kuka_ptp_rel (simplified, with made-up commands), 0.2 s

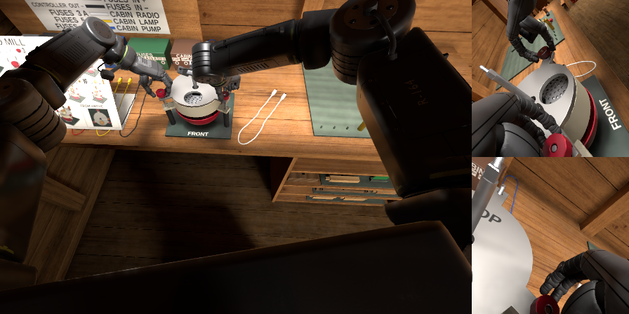R joints 97 10 -118 79 64 -74 110, 612 -47 984, 0 0 -100, 85 -52 0, 31, tips 9 17 104, 21 60 106, 5 60 105, -8 34 49, -18 34 45. L joints 82 20 -92 33 126 -72 -81, 654 153 984, 0 0 -100, -9 100 0, 28, tips 18 -19 104, 22 -62 106, 2 -57 105, -8 -34 48, -18 -34 43. Torso joints 792. Base. Camera 122 -9 1445, 49 -7 -87, -15 -99 0

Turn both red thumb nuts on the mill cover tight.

R: PTP_REL {A1 -0.06, A2 -0.08, A3 0.01, A4 -0.20, A5 0.03, A6 0.04, A7 -0.12}
R: GRIP(29.9)
R: SET_index({index_x -1.0, index_y -1.1, index_z 0.1})
R: SET_ring({ring_x 0.1, ring_y 0.1, ring_z 4.1})
R: SET_little({little_x -1.0, little_y 0.5, little_z 1.4})
L: PTP_REL {A1 -0.03, A2 0.14, A3 -0.02, A4 0.33, A5 -0.06, A6 0.41, A7 0.43}
L: GRIP(28.3)
